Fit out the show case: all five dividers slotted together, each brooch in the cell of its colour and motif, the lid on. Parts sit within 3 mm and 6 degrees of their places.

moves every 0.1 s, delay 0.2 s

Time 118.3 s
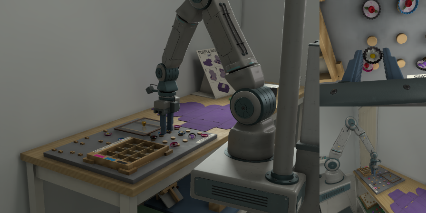C514 R507627644500600501558500582031e539497604

R478500450
R478500451
R481500455
R483501461
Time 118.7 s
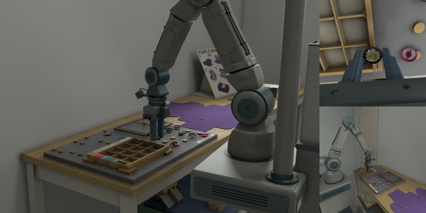C514 R497627623500600500558500581031e537494594

R487505472500501500500
R491508481
R496507491
hold
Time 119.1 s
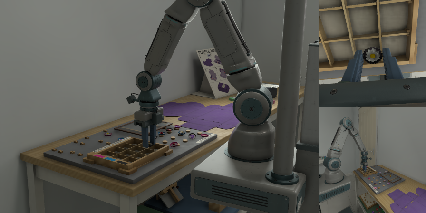C514 R491628609500600500559500581031e534494586

hold
hold
R500503500
R501506499
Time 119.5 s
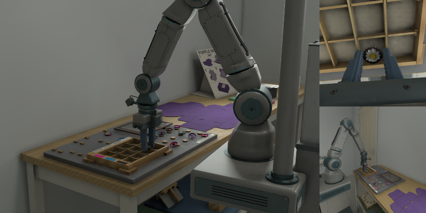C514 R490629607500600500559500581031e532495586

R501507499
R500506500500500500503
hold
hold
